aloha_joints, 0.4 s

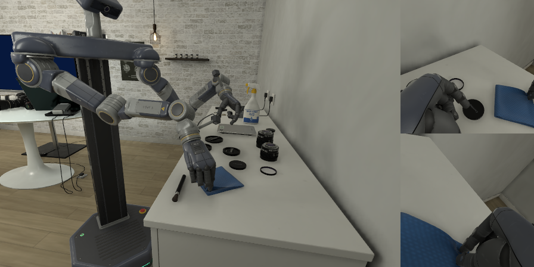R joints -46 68 35 28 -58 -59 55, 656 155 20, 9 12 -99, 97 -25 5, 0, tips 15 39 126, 16 54 126, 6 43 74, -10 40 66, -21 39 60. L joints 81 46 -46 99 72 -83 26, 478 375 150, 23 -63 -74, -94 -34 0, 28, tips 15 -17 125, 15 -77 125, 6 -44 75, -10 -40 66, -21 -39 60. Torso joints 547. Camera 1041 -164 346, -77 56 -31, 58 81 3
[1.415, 0.808, -0.796, 1.736, 1.256, -1.445, 0.447, 0.30, 0.015, -0.017, 0.125, 0.015, -0.077, 0.125, 0.006, -0.044, 0.075, -0.010, -0.040, 0.066, -0.021, -0.039, 0.060, -0.809, 1.195, 0.606, 0.481, -1.016, -1.032, 0.959, 0.00, 0.015, 0.039, 0.126, 0.016, 0.054, 0.126, 0.006, 0.043, 0.074, -0.010, 0.040, 0.066, -0.021, 0.039, 0.060, 0.547]

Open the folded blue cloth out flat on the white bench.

[1.416, 0.808, -0.796, 1.736, 1.256, -1.445, 0.447, 0.17, 0.015, -0.029, 0.124, 0.015, -0.066, 0.125, 0.006, -0.043, 0.075, -0.010, -0.041, 0.066, -0.021, -0.038, 0.060, -0.811, 1.207, 0.604, 0.482, -1.015, -1.045, 0.954, 0.00, 0.018, 0.066, 0.115, 0.021, 0.028, 0.115, 0.006, 0.043, 0.071, -0.010, 0.040, 0.063, -0.021, 0.039, 0.057, 0.547]
